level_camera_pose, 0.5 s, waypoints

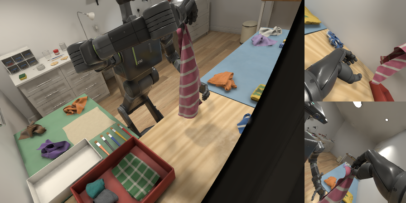R 71 204 643, 28 75 60, 31 -67 68, 0, tips 16 40 124, 21 55 126, 4 55 126, -13 49 122, -28 51 110. L 159 674 811, -42 0 -91, -91 0 42, 45, tips 15 -17 124, 21 -77 126, 4 -77 126, -12 -77 122, -27 -79 109. Base. Camera 1619, -11 64 76, 99 17 0
R518551411528575560531433568000t500500500i500500500m500500500r500500500l500500500 L540669453458500409409500542045t500500500i500500500m500500500r500500500l500500500 B500500500

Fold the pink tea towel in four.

Rt500513495i499490496m500495498r500501500 L538669448449498414414500551051t500503500i500497500m500496500r500496500l500496500
